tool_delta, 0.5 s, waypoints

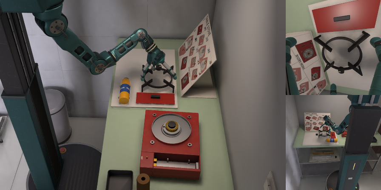R 96 1252 1446, 22 97 6, -76 13 63, 148, tips 0 -99 143, 86 50 143, -86 50 143. Base. Camera 1370, 0 70 71, 100 -1 0

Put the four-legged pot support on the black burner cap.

R475535527484520486500t500500500i500500500m501500500 B500500500
